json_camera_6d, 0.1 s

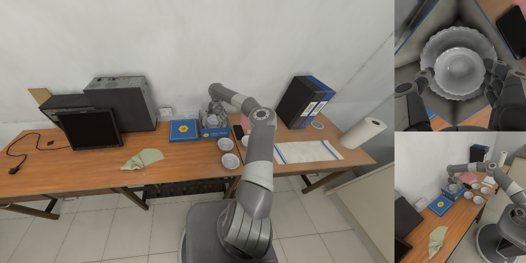R 145 -101 1069, 8 60 80, 76 48 -43, 111, tips 0 -71 176, 30 59 178, 0 63 178, -30 56 179. Base. Head -5 48. Camera 1602, 0 -67 -74
{"arm": {"position": [0.145, -0.101, 1.069], "rotation": [0.645, -0.640, 0.419, 0.761, 0.482, -0.434], "gripper": 0.111, "thumb": [0.000, -0.071, 0.176], "index": [0.030, 0.059, 0.178], "middle": [0.000, 0.063, 0.178], "ring": [-0.030, 0.056, 0.179]}, "base": [0.000, 0.000, 0.000], "head": [-0.088, 0.838]}

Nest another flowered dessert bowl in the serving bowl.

{"arm": {"position": [0.144, -0.082, 1.089], "rotation": [0.644, -0.642, 0.416, 0.761, 0.484, -0.431], "gripper": 0.096, "thumb": [0.000, -0.063, 0.177], "index": [0.030, 0.056, 0.178], "middle": [0.000, 0.055, 0.179], "ring": [-0.030, 0.055, 0.178]}, "base": [0.000, 0.000, 0.000], "head": [-0.088, 0.838]}
